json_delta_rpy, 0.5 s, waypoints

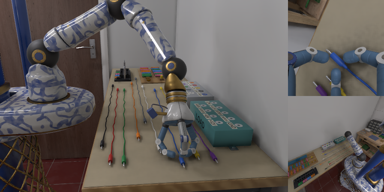R 507 -363 866, -1 -55 -84, 1 84 -55, 28, tips 0 -22 133, 19 11 133, -19 11 133. Base. Camera 366 -891 1215, 8 95 -31, 100 -8 0

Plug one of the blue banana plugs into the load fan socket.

{"arm": {"position": {"x": -0.1, "y": -2.3, "z": -11.1}, "grip": 0.19, "index": {"index_x": -0.4, "index_y": 0.4, "index_z": 0.2}, "middle": {"middle_x": 0.4, "middle_y": 0.4, "middle_z": 0.2}}, "base": {"forward": 0.0, "left": 0.1, "turn_left": 0.0}}
